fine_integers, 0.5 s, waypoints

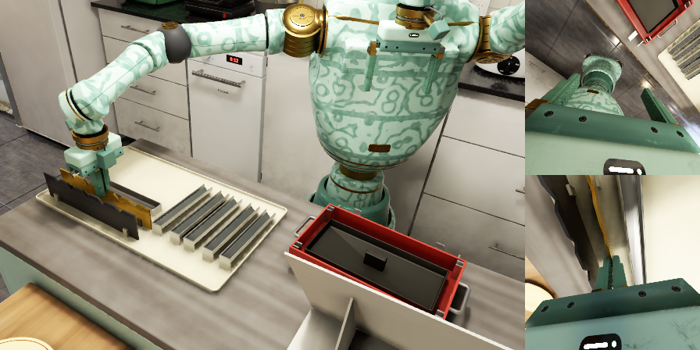R 396 -678 54, 0 0 -100, -86 50 0, 4. L 344 -59 307, 0 0 -100, 0 -100 0, 110. Base. Camera 1143 -341 617, -83 2 -56, -1 100 4
39603,-67787,5394,15619,-27204,0,384,34389,-5885,30725,-31409,-32,13,11000,0,0,0

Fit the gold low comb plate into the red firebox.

40030,-65801,12339,15633,-27219,51,0,34380,-5861,30733,-31413,-33,6,11000,1,0,-1
